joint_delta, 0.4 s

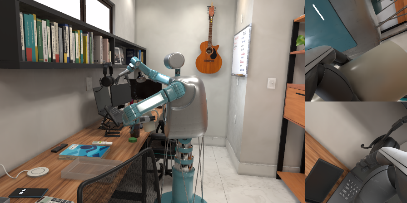R joints 110 41 -70 102 72 -96 57, 536 -184 1185, 0 0 -100, 100 0 0, 96, tips 15 -12 123, 21 106 124, 4 106 125. L joints 71 29 -102 94 -12 58 -6, 296 -62 926, -6 -98 -20, 96 0 -28, 96, tips 15 13 123, 22 -101 126, 5 -97 126. Torso joints 298. Camera -15 1672 1344, 16 -98 -15, -99 -16 2

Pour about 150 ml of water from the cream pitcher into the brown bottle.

R500500500501500500501500 L487285511289522658545486t498465504i498523504m499510500
